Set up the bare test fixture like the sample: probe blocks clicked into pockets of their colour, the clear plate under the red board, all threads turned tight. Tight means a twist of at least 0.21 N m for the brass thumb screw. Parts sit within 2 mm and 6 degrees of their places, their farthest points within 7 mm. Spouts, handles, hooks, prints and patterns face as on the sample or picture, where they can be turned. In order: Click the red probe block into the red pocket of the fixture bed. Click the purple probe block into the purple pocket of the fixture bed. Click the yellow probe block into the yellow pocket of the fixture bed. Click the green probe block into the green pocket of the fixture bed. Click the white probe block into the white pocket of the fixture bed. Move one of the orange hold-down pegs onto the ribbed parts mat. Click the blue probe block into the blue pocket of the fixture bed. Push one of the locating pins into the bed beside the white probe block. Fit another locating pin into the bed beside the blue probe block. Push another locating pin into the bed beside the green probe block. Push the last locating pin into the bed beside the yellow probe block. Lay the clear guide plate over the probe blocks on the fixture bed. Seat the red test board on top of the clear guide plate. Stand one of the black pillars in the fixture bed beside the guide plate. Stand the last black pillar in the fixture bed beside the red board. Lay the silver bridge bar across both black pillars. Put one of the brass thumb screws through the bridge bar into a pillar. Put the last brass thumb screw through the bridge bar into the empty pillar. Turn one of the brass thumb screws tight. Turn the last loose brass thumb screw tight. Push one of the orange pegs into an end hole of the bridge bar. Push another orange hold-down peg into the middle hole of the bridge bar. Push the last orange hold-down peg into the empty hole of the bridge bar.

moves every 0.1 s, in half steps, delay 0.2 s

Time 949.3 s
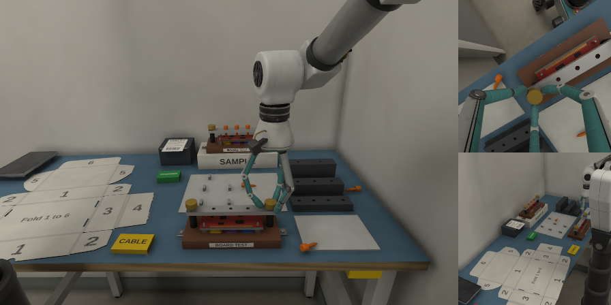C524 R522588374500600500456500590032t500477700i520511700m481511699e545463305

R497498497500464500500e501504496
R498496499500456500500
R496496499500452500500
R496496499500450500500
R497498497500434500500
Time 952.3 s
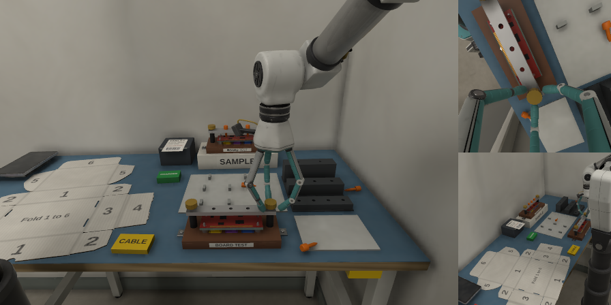C524 R522588373500600500577500563033t500477700i520512700m480512699e545462306

R497498497500378500500
R498496499500422500500
R497498497
hold
R496498499500496500500t500505500i495497500m504498500
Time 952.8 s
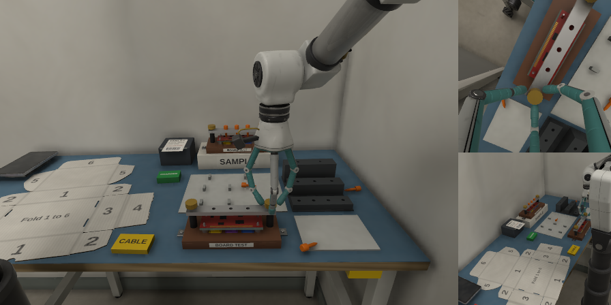C524 R522588373500600500505500600033t500477700i520512700m480512699e545463305

hold
Rt500505500m504498500
Rt500503499i496497498m503498499
Rt500507497i490494496m508495497
Rt500509496i488493495m510494496
R498496499500526500500t500509497i488493496m510494496
R498496499500570500500t500510497i487492495m512493496
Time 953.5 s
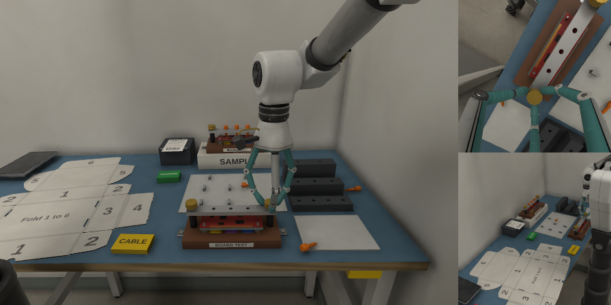C524 R522588374500600500502500600024t500481699i516509699m484509699e545463306

R498496499500610500500
R498496499500634500500t500510497i486493495
R498496499500642500500
R498496499499646498500
R498496499499648498500
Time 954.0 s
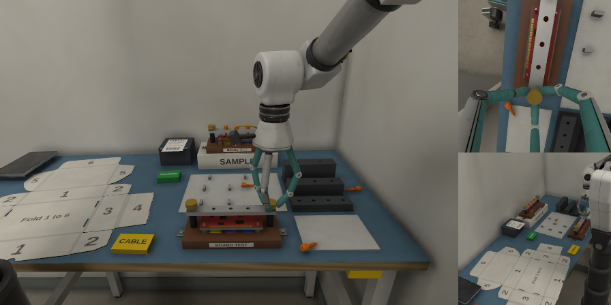C524 R522588373500600500549501587022t500482698i516508699m486509698e545463306

R498496499499648498500
R498496499500648500500
R498496499502648499500
R498496499499648498500
R498496499499648498500
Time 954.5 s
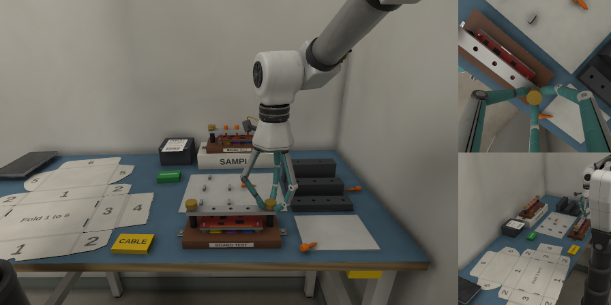C524 R522588373500600500600500503022t500482698i515508699m485509699e545462306

R498496499500648500500t500511497i485493495m512491496e501506496
R498496499500648500500t500510497i486493495m511492496
R498496499500648500500
R498496499499646498500m512492495
R498496499499646498500
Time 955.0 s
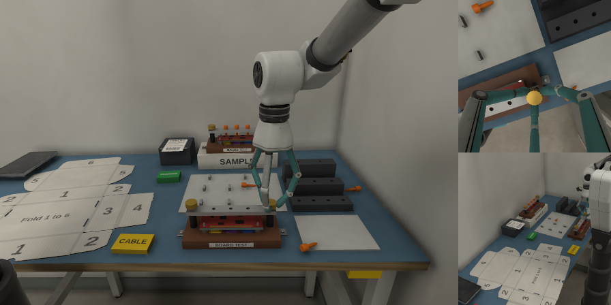C524 R522588373500600500553500415022t500482698i515509699m485509699e545463305

R498496499499648498500
R498496499499648498500t500511496i485491494m514491494
R498496499500648500500t500510497i487492495m512492495
R498496499500648500500
R498494499500648500500
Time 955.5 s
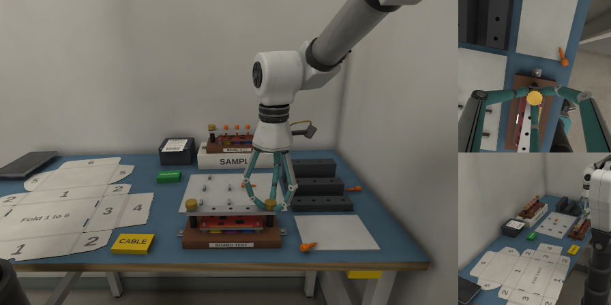C524 R522588373500600500454500411022t500482698i515509699m485509699e545463305

R498494499499648498500
R498494499499648498500
R498496499499648498500i485492494m512490495
R498496499500648500500t500512497i482490493m514489494
R498494499500648500500t500513496i480489492m516488493
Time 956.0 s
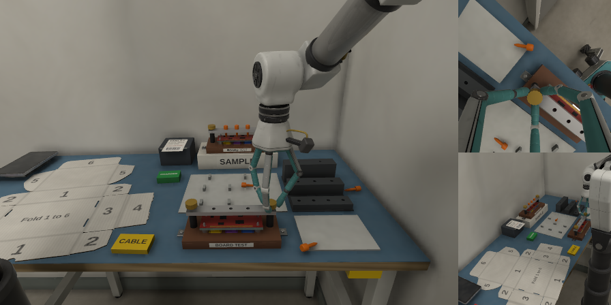C524 R522588374500600500400500494022t500483698i516509699m485509699e545463305

R498494499500648500500t500509498i486493495m511491496
R498494499500622500500
R498494499500578500500
Rt500510497
hold
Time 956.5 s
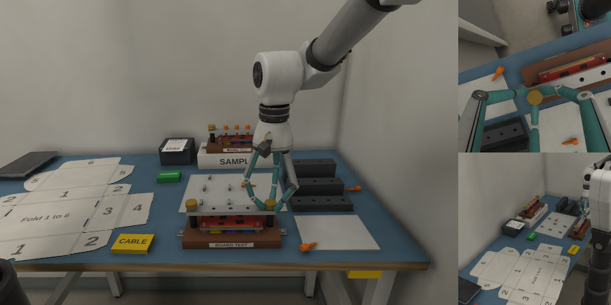C524 R522588374500600500442500582022t500482699i515509699m485509699e545463305

hold
Rt500509497i487493495m510492496
Rt500507498i490495497m507494497
Rt500502499i497498499m503498499
Rt500499500i501500500m499500500
R498496499t500499500i501501500m499501500
Rt500498500i501501500m498501500
Rt500498500i501501500m498501500
Rt500498500i502501500m498501500
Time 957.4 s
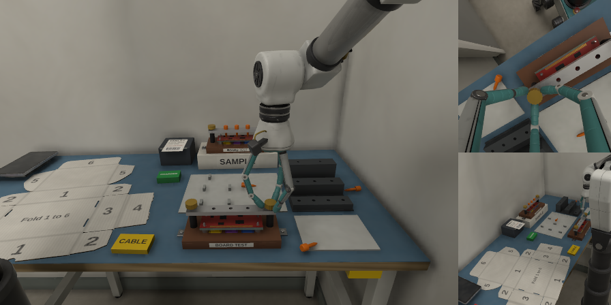C524 R522588374500600500456500590026t500480699i518510700m484510699e545462305

hold
R497498497500494500500t500499500m498501500
R497498497500454500500t500499500
R497498497500410500500i501501500e501504496
R498498499500376500500
R496496499500360500500
R496496499500356500500
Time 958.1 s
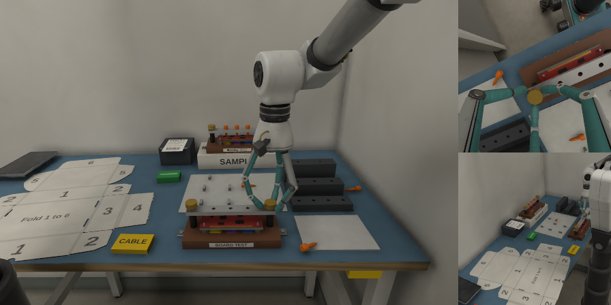C524 R522588373500600500439500579032t500477699i520511700m481512699e545463305

R496496499502354499500
R498498499502354499500
R497498497500354500500
R497498497500354500500
R498498499500352500500
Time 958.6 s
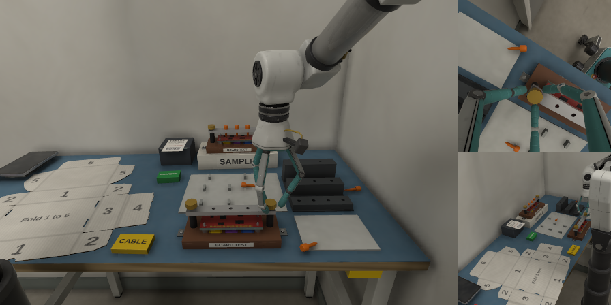C524 R522588374500600500400500491033t500477699i520512700m480512699e545463305

R498498499500352500500
R497498497500352500500
R497498497500354500500
R498496499502354501500
R498496499501354502500e500502494
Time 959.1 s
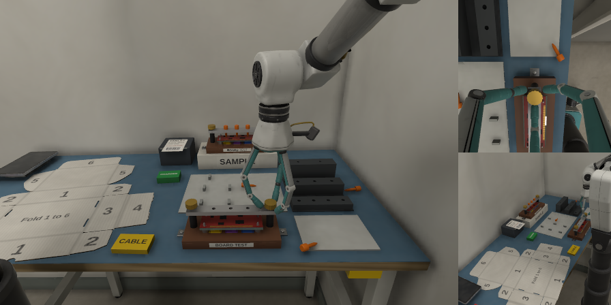C524 R522588373500600500457500410033t500477699i520512700m480512699e545463306

R498498499500354500500
R498498499500354500500
R498498499500352500500
R498496499500352500500
R497498497501352502500
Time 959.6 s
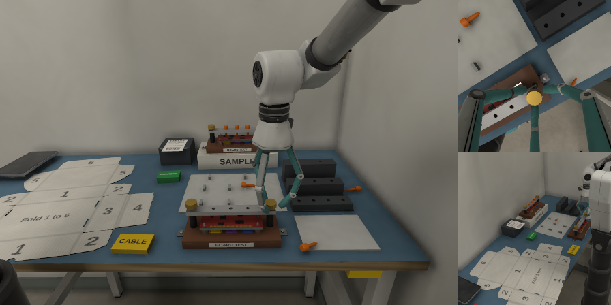C524 R522588374500600500555500416033t500477699i520512700m480512699e545463305

R497498497501354502500
R498498499501354502500
R498496499502354499500
R498498499502360499500
R496498499500398500500
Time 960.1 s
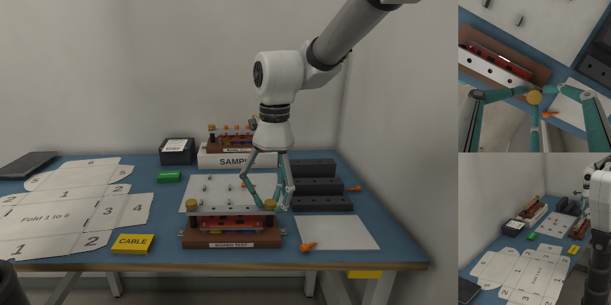C524 R522588373500600500600500505033t500477699i520512700m480512699e545463305

hold
R496496499500478500500
Rt500502501i497498500m501499501
Rt500504501i495497500m503498501
Rt500505500m504498500
